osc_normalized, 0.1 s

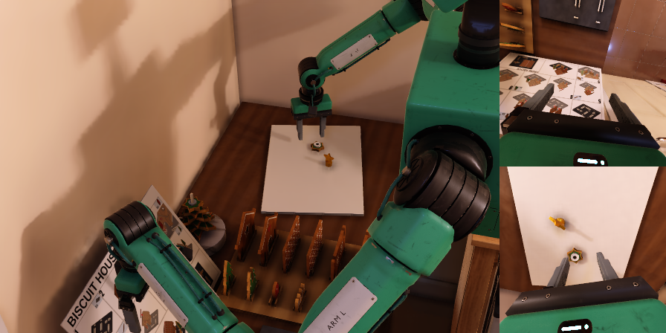R 481 -527 77, 0 1 -100, 89 46 1, 54. L 583 324 272, 0 0 -100, 0 100 0, 110. Base. Camera 60 1071 1329, 28 -72 -64, -95 -32 -6

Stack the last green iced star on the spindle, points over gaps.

[-0.019, -0.035, -0.021, 0.001, 0.000, -0.008, 0.01, 0.000, 0.000, 0.000, 0.000, 0.000, 0.000, -1.00, 0.000, 0.000, 0.000]
